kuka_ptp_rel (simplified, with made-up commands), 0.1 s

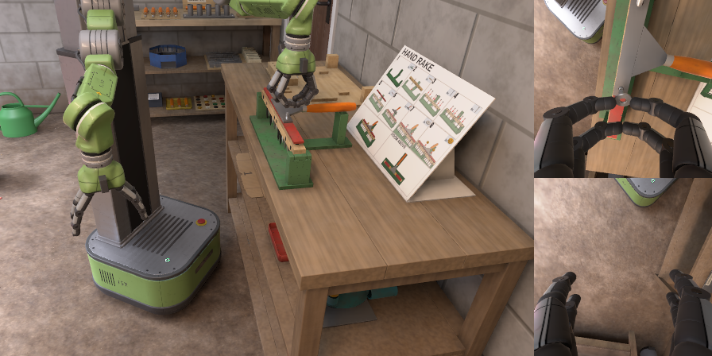R joints 55 -23 77 35 146 108 43, 308 -522 786, 0 0 -100, 67 74 0, 126, tips 18 -74 147, 18 74 147, -18 74 147, -18 -74 147. L joints -32 50 32 16 42 -123 -60, 595 -125 969, -1 1 -100, 71 71 0, 16, tips 18 16 131, 18 -16 131, -18 -6 130, -18 6 130. Torso joints 722. Base. Camera 916 -1105 1399, -31 79 -54, 92 39 4

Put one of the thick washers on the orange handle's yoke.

R: PTP_REL {A1 0.01, A2 -0.18, A3 0.11, A4 0.12, A5 -0.01, A6 0.02, A7 -0.01}
L: PTP_REL {A1 0.21, A2 -6.29, A3 4.93, A4 4.06, A5 0.14, A6 1.23, A7 -1.12}
L: GRIP(1.3)
